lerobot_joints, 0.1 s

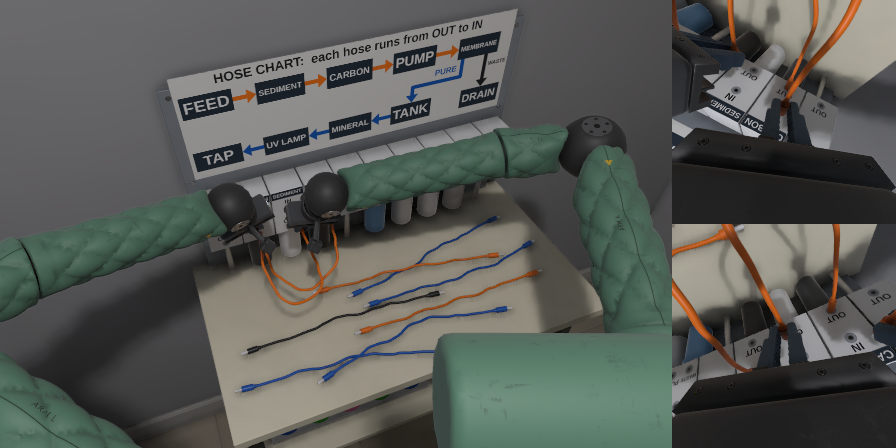R joints 100 26 -102 108 -114 66 -89, 799 76 965, 50 18 -85, -2 98 20, 12. L joints 121 48 -124 118 -106 49 -92, 788 183 1009, 53 -20 -82, -11 95 -30, 12. Torso joints 598. Camera -41 217 1827, 68 -18 -71, -28 -96 -3
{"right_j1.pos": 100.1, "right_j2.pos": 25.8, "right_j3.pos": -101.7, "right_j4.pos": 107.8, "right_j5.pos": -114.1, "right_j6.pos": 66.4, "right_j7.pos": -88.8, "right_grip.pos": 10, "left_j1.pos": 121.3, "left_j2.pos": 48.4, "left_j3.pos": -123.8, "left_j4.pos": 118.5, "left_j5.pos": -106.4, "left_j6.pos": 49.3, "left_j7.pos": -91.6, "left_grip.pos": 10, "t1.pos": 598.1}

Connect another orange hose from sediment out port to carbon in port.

{"right_j1.pos": 98.0, "right_j2.pos": 24.9, "right_j3.pos": -102.3, "right_j4.pos": 106.3, "right_j5.pos": -116.1, "right_j6.pos": 63.9, "right_j7.pos": -90.1, "right_grip.pos": 0, "left_j1.pos": 119.3, "left_j2.pos": 47.9, "left_j3.pos": -123.5, "left_j4.pos": 117.1, "left_j5.pos": -107.2, "left_j6.pos": 46.7, "left_j7.pos": -93.2, "left_grip.pos": 0, "t1.pos": 598.3}
